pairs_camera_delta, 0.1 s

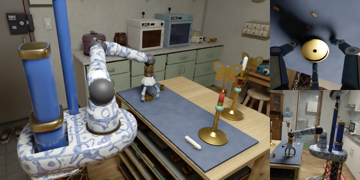R 84 44 1317, -2 91 42, 50 37 -78, 98, tips 0 -57 146, 50 29 147, -49 29 147. Base. Camera 1410, 2 -90 -43

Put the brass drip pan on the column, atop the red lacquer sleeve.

grip=-11 thumb thumb_x=+0 thumb_y=+7 thumb_z=+0 index index_x=-4 index_y=-3 index_z=+0 middle middle_x=+4 middle_y=-2 middle_z=+0 | base forward=+0 left=+0 turn_left=+0.0
